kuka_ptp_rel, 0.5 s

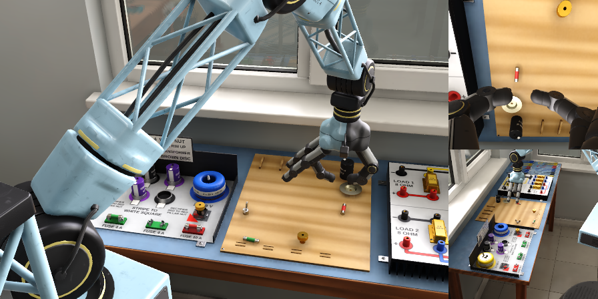R joints 29 47 18 93 -18 44 -108, 753 -202 90, -1 1 -100, -25 97 1, 26, tips 0 -28 157, 30 125 157, 0 22 160, -30 125 157. Torso joints 505. Base. Camera -294 -512 841, 73 44 -52, 49 -87 -4

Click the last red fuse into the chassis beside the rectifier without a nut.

PTP_REL {A1 -0.31, A2 0.30, A3 -1.46, A4 -0.64, A5 1.20, A6 -0.37, A7 -0.53}
GRIP(19.7)
SET_thumb({thumb_x 0.0, thumb_y 2.5, thumb_z 0.4})
SET_index({index_x 0.0, index_y 0.5, index_z 1.3})
SET_middle({middle_x 0.0, middle_y -0.3, middle_z 0.8})
SET_ring({ring_x 0.0, ring_y -1.3, ring_z 0.3})
